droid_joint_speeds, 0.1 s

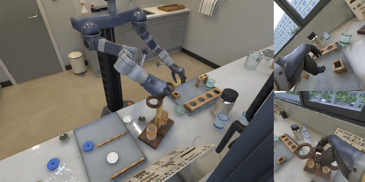R joints -10 91 68 49 -27 -97 -25, 678 -181 333, -11 55 -83, 98 18 -1, 36, tips 15 20 124, 24 71 125, 7 71 126, -10 43 56, -22 42 51. L joints 71 38 -94 111 2 -53 42, 542 200 120, 42 -1 -91, -91 1 -42, 42, tips 15 -18 124, 24 -75 125, 6 -76 126, -10 -40 66, -21 -40 59. Torso joints 588. Base. Camera 1023 -638 800, -58 50 -64, 66 75 -1

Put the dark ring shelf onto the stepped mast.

[-0.03, -0.11, 0.01, 0.07, 0.02, 0.05, -0.02, 0.78, 0.000, 0.000, 0.000, 0.000, 0.000, 0.000, 0.000, 0.000, 0.000, 0.000, 0.000, 0.000, 0.000, 0.000, 0.000, 0.00, 0.00, 0.00, 0.00, 0.00, 0.00, 0.00, 0.56, 0.000, 0.000, 0.000, 0.000, 0.000, 0.000, 0.000, 0.000, 0.000, 0.000, 0.000, 0.000, 0.000, 0.000, 0.000, 0.000, 0.000, 0.000, 0.00]
